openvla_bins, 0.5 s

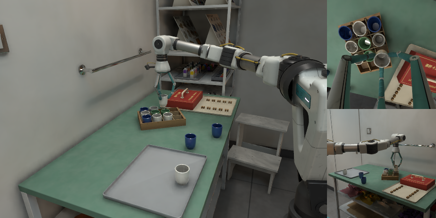R -2 -67 1313, 3 93 37, 55 -32 77, 41, tips 0 -26 198, 25 14 199, -23 14 199. Base. Camera 548, -3 -93 -37

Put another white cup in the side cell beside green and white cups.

128 138 132 128 128 128 38 128 127 128 128 128 128 127 128 129 128 128 128
